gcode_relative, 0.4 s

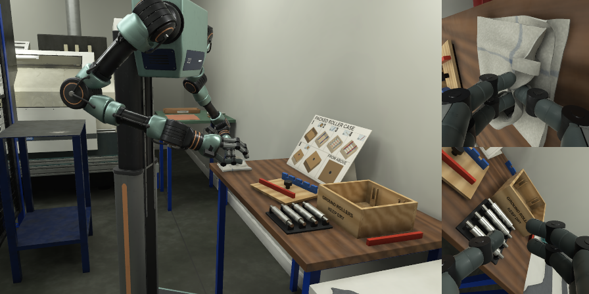R 328 -148 224, 84 41 -36, 51 -34 79, 22, tips 0 -20 145, 12 19 146, -12 19 146. L 187 471 30, 35 -69 -63, -27 56 -78, 0, tips 0 8 145, 12 -7 147, -12 -6 147. Base. Camera 476 -1208 525, -19 95 -24, 98 21 3

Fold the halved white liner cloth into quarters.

T1 G91 G1 X0.0 Y0.0 Z0.0 A0.0 B0.0 C0.0 S22.0
T2 G91 G1 X0.0 Y0.0 Z0.0 A0.0 B0.0 C0.0 S19.2
T2 M100 (thumb) 0.0 14.2 2.9
T2 M100 (index) 0.0 -12.0 1.8
T2 M100 (middle) 0.0 -13.4 1.9
